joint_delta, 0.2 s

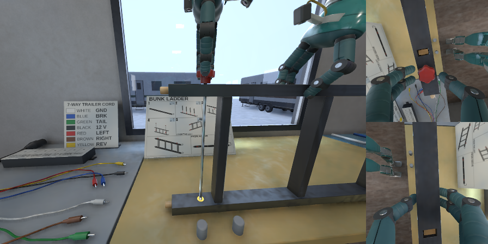R joints 94 81 -65 101 111 -84 38, 476 -253 300, 10 26 -96, 99 8 12, 36, tips 0 -26 145, 12 28 146, -12 27 146. L joints 124 31 -83 75 115 -91 61, 461 -44 337, 1 0 -100, -99 16 -1, 46, tips 0 32 145, 12 -31 146, -12 -31 146. Torso joints 473. Base. Head 0 14. Camera 201 0 295, 97 0 -24, 0 -100 0

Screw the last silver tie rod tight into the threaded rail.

R498500500501499502499485t500533486i500473490m500473490 L521503460504532528764500t500500500i500500501m500500500 T501 E499501
